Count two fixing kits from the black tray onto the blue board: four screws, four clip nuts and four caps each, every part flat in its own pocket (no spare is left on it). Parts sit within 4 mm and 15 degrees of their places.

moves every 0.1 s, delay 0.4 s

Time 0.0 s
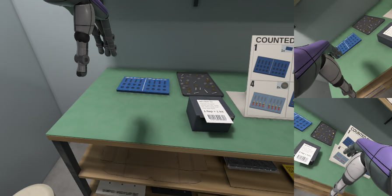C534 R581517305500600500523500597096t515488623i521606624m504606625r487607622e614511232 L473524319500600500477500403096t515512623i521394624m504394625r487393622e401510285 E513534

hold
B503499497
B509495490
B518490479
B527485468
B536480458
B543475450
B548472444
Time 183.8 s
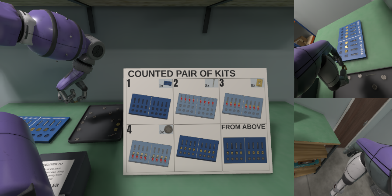C526 R604534191512598512569483570096t515488623i521606624m504606625r487607622e555533113 L426566366506600504585493552003t518467606i519441608m507456565r489458558e422495309 E545527

L475525488499463500500
L476532489499466500500e498515509
L483532492499477501500e508509510
L492524496500489501500e507507508
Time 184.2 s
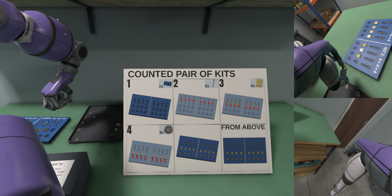C526 R604534191512598512569483570096t515488623i521606624m504606625r487607622e555533113 L414571360503600507537492593003t518467606i519441608m507456565r489458558e422498311 E545527

L498514499501496500500e502505504
hold
hold
hold
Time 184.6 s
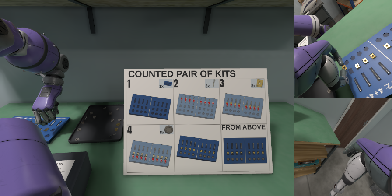C526 R604534191512598512569483570096t515488623i521606624m504606625r487607622e555533113 L406584356500600507502493600003t518467606i519441608m507456565r489458558e422503315 E545527

L501507499
L502513498499501499500
L502513499
L501508500500500500500
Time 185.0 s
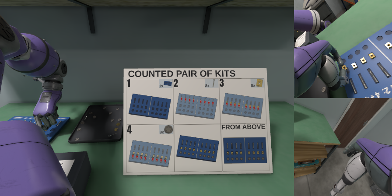C526 R604534191512598512569483570096t515488623i521606624m504606625r487607622e555533113 L406586357500600507501493600003t518467606i519441608m507456565r489458558e422504315 E545527

L500504500
hold
hold
hold
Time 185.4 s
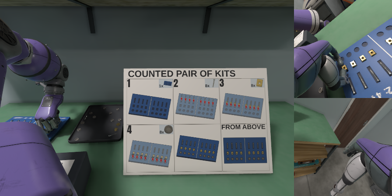C526 R604534191512598512569483570096t515488623i521606624m504606625r487607622e555533113 L407590356500600506502494600003t518467606i519441608m507456565r489458558e422506316 E545527

Lt500498499i500502499
Lt501500500i500501500
Lt500501500i500499500
Lt500502500i500498500
Lt500503500i500497500
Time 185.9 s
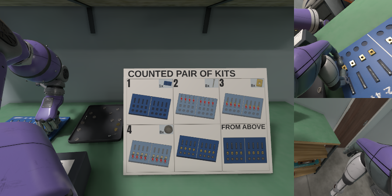C526 R604534191512598512569483570096t515488623i521606624m504606625r487607622e555533113 L407590356500600507501493600003t518467606i519441608m507456565r489458558e422506316 E545527

Lt500506501i499493500m500501504r500501504
Lt500504500m500500506r500501505
Lm500501507r500501506
Lm500500505r501501504
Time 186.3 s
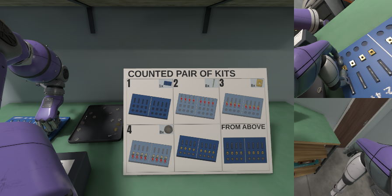C526 R604534191512598512569483570096t515488623i521606624m504606625r487607622e555533113 L407590356500600507501493600006t518469606i518439608m507456565r489458558e422506316 E545527

Lr501501503
Lm500500502
Lr500500501
L500497500e504497501
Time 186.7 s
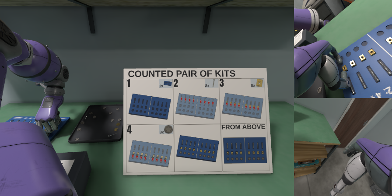C526 R604534191512598512569483570096t515488623i521606624m504606625r487607622e555533113 L407590356500600507501493600013t518473606i518433608m507457573r490460565e422506316 E545527

L500493500
L502489501500504500500
L505488503500511500500
L508490507500521500500
L512491510499532500500
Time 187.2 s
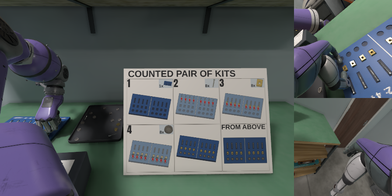C526 R604534191512598512569483570096t515488623i521606624m504606625r487607622e555533113 L407589356500600507502493600013t518473606i518433608m507457574r490460566e423505316 E545527

L514493512499538501500
L515494513499539501500
L515495512499539501500e514485497
L515496512500539501500e513484495
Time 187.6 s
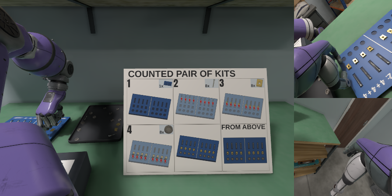C526 R604534191512598512569483570096t515488623i521606624m504606625r487607622e555533113 L411584359503600505538494592013t518473606i518433608m507457574r490460566e426501315 E545527

L515497512500539501500e509485493
L515497512500540500500
L515497513500540500500e493491490
L515498512500539501500e490493490
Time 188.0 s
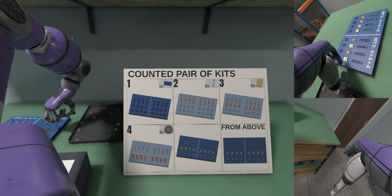C526 R604534191512598512569483570096t515488623i521606624m504606625r487607622e555533113 L417582364503600502583496556013t518473606i518433608m507457574r490460566e432495314 E545527

L515499512500539501500e488495490
L516499512501540501500e482498489
L515500512501539501500
L515499512501539500500
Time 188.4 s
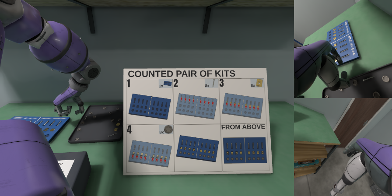C526 R604534191512598512569483570096t515488623i521606624m504606625r487607622e555533113 L424581370503600499600497499013t518473606i518433608m507457574r490460566e431491310 E545527

L515499512501539500500
L515500512501539500500
L515500512501540500500
L514501512501539500500e485504492
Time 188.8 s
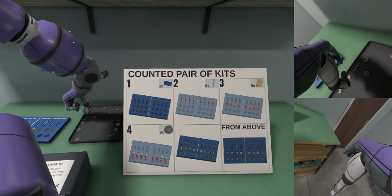C526 R604534191512598512569483570096t515488623i521606624m504606625r487607622e555533113 L431581375501600499583498444013t518473606i518433608m507457574r490460566e424490306 E545527

L514501512502538500500e487506494
L514501512502538500500e486509496
L514501512501538500500
L512501511501535500500
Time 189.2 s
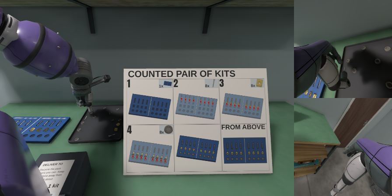C526 R604534191512598512569483570096t515488623i521606624m504606625r487607622e555533113 L437581380500600499536499407013t518473606i518433608m507457574r490460566e418491302 E545527

L511502511501534499500e470538500
L512502511501534499500e468551503
L513503511501535500500
L514504511501537500500
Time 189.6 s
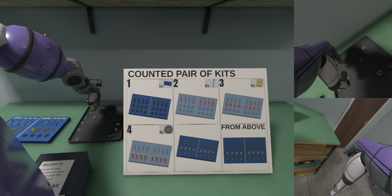C526 R604534191512598512569483570096t515488623i521606624m504606625r487607622e555533113 L443582385500600501483501401013t518473606i518433608m507457574r490460566e411497301 E545527

L514506511501538500500
L512507509502532499500
L509508506501523499500
L504506503501512500500
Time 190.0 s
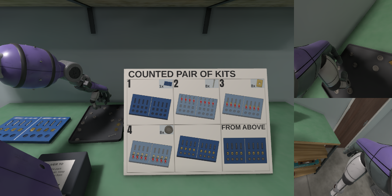C526 R604534191512598512569483570096t515488623i521606624m504606625r487607622e555533113 L448583389502600501441502419013t518473606i518433608m507457574r490460566e401520305 E545527

hold
hold
hold
hold
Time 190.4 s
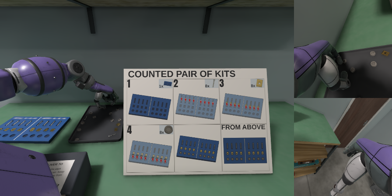C526 R604534191512598512569483570096t515488623i521606624m504606625r487607622e555533113 L452586392504600502417504445013t518473606i518433608m507457574r490460566e405532311 E545527

hold
L499500501
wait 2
L505511494
L509521489499501501500
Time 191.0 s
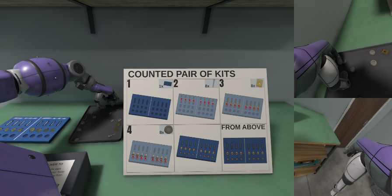C526 R604534191512598512569483570096t515488623i521606624m504606625r487607622e555533113 L452586393503600502417504444013t518473606i518433608m507457574r490460566e405532311 E545527

L507520492
L502514497500500500500
L500508499
hold
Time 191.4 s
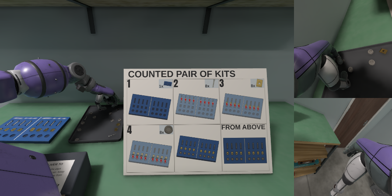C526 R604534191512598512569483570096t515488623i521606624m504606625r487607622e555533113 L454590390503600502417503445013t518473606i518433608m507457574r490460566e404532311 E545527

hold
hold
Lt500495500i501505500
hold
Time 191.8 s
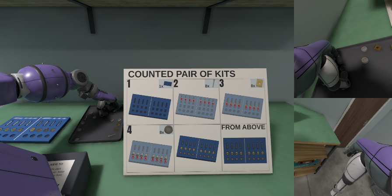C526 R604534191512598512569483570096t515488623i521606624m504606625r487607622e555533113 L454594389503600502417503445013t518473606i518433608m507457574r490460566e404532311 E545527

Li500505500
Li500505500
Li500505500
Lt500498500i501505500
Lt500497500i501505500
Lt500500499i500501499
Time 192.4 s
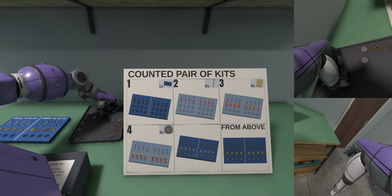C526 R604534191512598512569483570096t515488623i521606624m504606625r487607622e555533113 L454594389503600502417503445005t518468606i518439608m507457574r490460566e404532311 E545527

Lt500498498i500503497m500500497r500500498
Lr500500497
L500498500t501496499i501504499m500500497r500500497
L500493500t500497499m500500497r500500497
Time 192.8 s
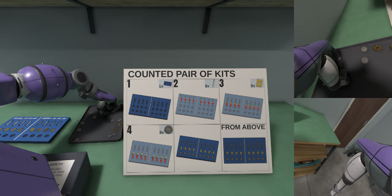C526 R604534191512598512569483570096t515488623i521606624m504606625r487607622e555533113 L454594389503600502417503445003t518467607i519442609m507457574r490460566e404532311 E545527

L500487501m500500497r500500497
L500484501m500500497r500500497
L500487500
L500493500m500500497r500499498
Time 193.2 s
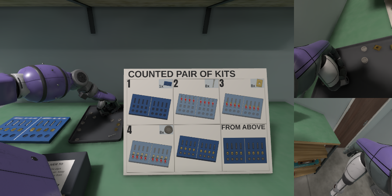C526 R604534191512598512569483570096t515488623i521606624m504606625r487607622e555533113 L454593389503600501417503445002t518467606i518442608m507457571r490460563e404532311 E545527

hold
hold
Lm500499498r500499499
hold
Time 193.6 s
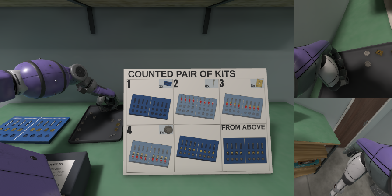C526 R604534191512598512569483570096t515488623i521606624m504606625r487607622e555533113 L454588389503600502417503445002t518467606i519442608m507457568r490460559e404531310 E545527

hold
L501500500
hold
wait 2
L493493497500497500500
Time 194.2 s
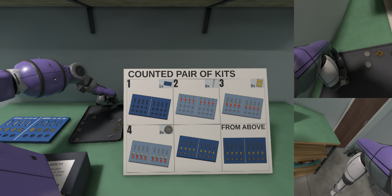C526 R604534191512598512569483570096t515488623i521606624m504606625r487607622e555533113 L454588389503600502417503445003t518467606i519442608m507456564r490458558e404531310 E545527

L482485493500492500500
L466483486501486500500
L453485481500480500500
L446488478500477500500
L445492478500477500500
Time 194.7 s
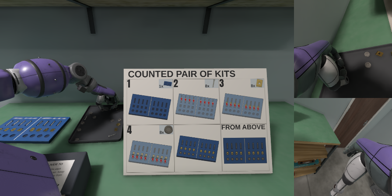C526 R604534191512598512569483570096t515488623i521606624m504606625r487607622e555533113 L451585388503600502420503441003t518467606i519442608m507456564r490458558e402526307 E545527

L444494478500477500500
L445496478499477500500
L444497478499477500500
L444498477500477500500
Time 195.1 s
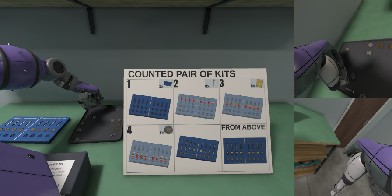C526 R604534191512598512569483570096t515488623i521606624m504606625r487607622e555533113 L433580381502600503439504421003t518467606i519442608m507456564r490458558e395510292 E545527

L444499477500477501500
L446500478500477501500
L446501479500477500500
L446502478499477500500
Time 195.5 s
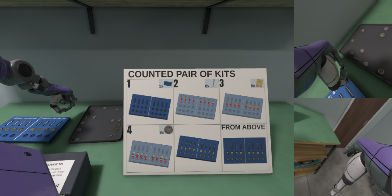C526 R604534191512598512569483570096t515488623i521606624m504606625r487607622e555533113 L405578370501600504474504404003t518467606i519442608m507456564r490458558e393501278 E545527

L445504478499477500500
L446506479500477501500
L445509478500477501500
L450511480500479501500
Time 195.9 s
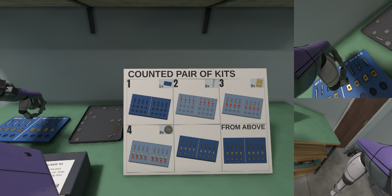C526 R604534191512598512569483570096t515488623i521606624m504606625r487607622e555533113 L382579360500600504508504400003t518467606i519442608m507456564r490458558e394495271 E545527

L462513485500484501500
L478513491500490501500
L490509496
hold
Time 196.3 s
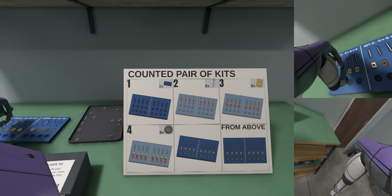C526 R604534191512598512569483570096t515488623i521606624m504606625r487607622e555533113 L359582351499600504541504409003t518467606i519442608m507456564r490458558e395495271 E545527

L500501500
L501501500499500500500
hold
Lt501498499i500505497
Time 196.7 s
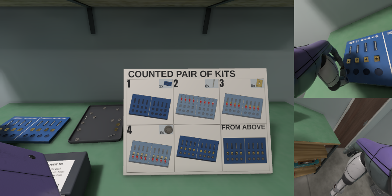C526 R604534191512598512569483570096t515488623i521606624m504606625r487607622e555533113 L352586348498600504549504413003t518467606i519442608m507456564r490458558e394496272 E545527

L500501501
L501507501
L501512501
L501512501
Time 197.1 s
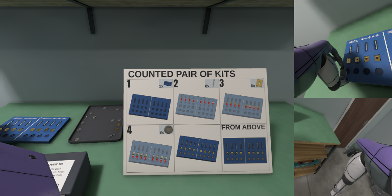C526 R604534191512598512569483570096t515488623i521606624m504606625r487607622e555533113 L353586348498600503549503413003t518467606i518442608m507456564r490458558e395496273 E545527

L500508500
L500505500
Lt500498499i501503498m500500501
Lt500499499m500500502r500500501
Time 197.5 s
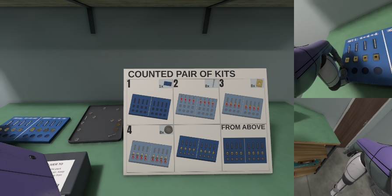C526 R604534191512598512569483570096t515488623i521606624m504606625r487607622e555533113 L353590349498600503549503413003t519467607i518442608m507456564r490458558e394498275 E545527

Lm500500503r500500502
Li500502499m500500502
Lt500499500i500501500m500500499r500500499
Lt500501500i500499500m500500498
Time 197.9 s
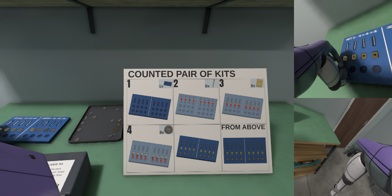C526 R604534191512598512569483570096t515488623i521606624m504606625r487607622e555533113 L353591349498600503549503413003t519467607i519442608m507456565r490458558e394498275 E545527

Lt500502500
Lt500503500i500498500
Lt500506501i499493500m500501503r500501503
Lt499504500i499493500m500501506r500501505
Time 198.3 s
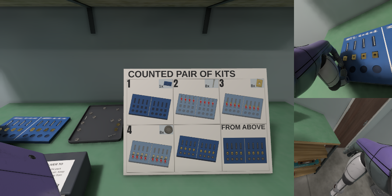C526 R604534191512598512569483570096t515488623i521606624m504606625r487607622e555533113 L353591349498600503549503413003t519467607i518442608m507456566r490458558e394498275 E545527

Lm500500506r500501506
Lm500500505r500501505
Lm499500504
Lr500500502
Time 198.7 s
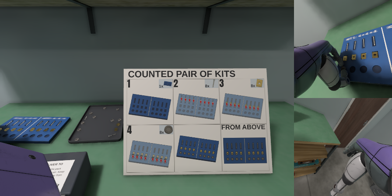C526 R604534191512598512569483570096t515488623i521606624m504606625r487607622e555533113 L353591349498600503549503413011t518473607i518436608m507457568r490459560e394498275 E545527

hold
L500499500
L500495500
L501490500
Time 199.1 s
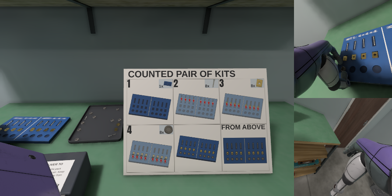C526 R604534191512598512569483570096t515488623i521606624m504606625r487607622e555533113 L353591349498600503549503413012t518473607i518434608m506457574r490460566e394498275 E545527

L507486503500501500500
L516483508500503500500
L530482517500505500500
L543485524500507500500
